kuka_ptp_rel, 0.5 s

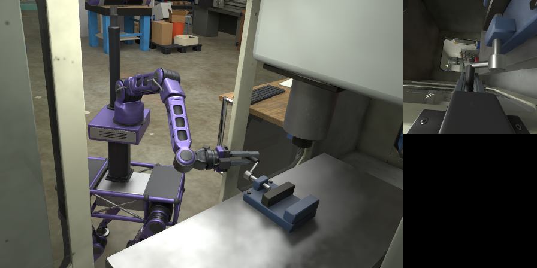R joints 49 62 -20 65 112 88 -33, 577 -477 1049, 96 29 0, 0 0 -100, 17. Torso joints 91. Camera 416 -1504 1608, -2 90 -43, 99 7 9

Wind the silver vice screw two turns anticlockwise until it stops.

PTP_REL {A1 0.35, A2 7.18, A3 0.45, A4 -2.45, A5 1.82, A6 0.44, A7 -4.86}
GRIP(13.8)
SET_torso({t1 1.6})
